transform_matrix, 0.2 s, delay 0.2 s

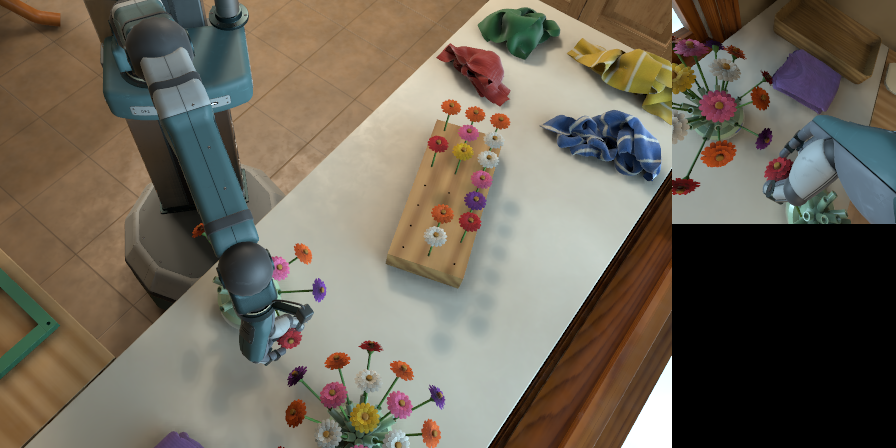R 702 200 191, -19 54 -82, 51 -66 -56, 24, tips 15 19 124, 15 72 125, 6 44 67. Base. Camera 1047 192 1177, -49 11 -87, 18 98 3
matrix: 0.840 0.508 -0.191 0.702 0.521 -0.658 0.544 0.200 0.151 -0.556 -0.817 0.191; gripper: 0.024; thumb: 0.015 0.019 0.124; index: 0.015 0.072 0.125; middle: 0.006 0.044 0.067
base: 0.000 0.000 0.000

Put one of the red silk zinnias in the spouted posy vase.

matrix: 0.886 0.424 -0.189 0.729 0.453 -0.701 0.551 0.158 0.101 -0.573 -0.813 0.161; gripper: 0.009; thumb: 0.015 0.024 0.123; index: 0.015 0.067 0.125
